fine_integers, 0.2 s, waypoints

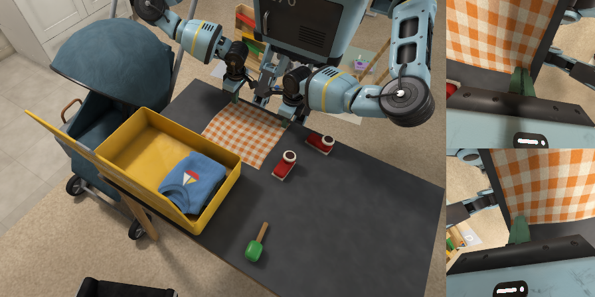R 239 -123 14, 0 1 -100, 100 0 0, 0. L 247 96 14, 0 0 -100, -100 0 0, 3. Base. Camera 927 246 806, -48 -30 -82, -53 85 0
23946,-12285,1361,-22155,-22197,-28,0,24659,9611,1360,-22214,22194,-59,337,0,0,0

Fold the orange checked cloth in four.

24049,-12396,1058,-22189,-22195,-14,0,24837,9716,1057,-22214,22194,-58,0,14,12,-1
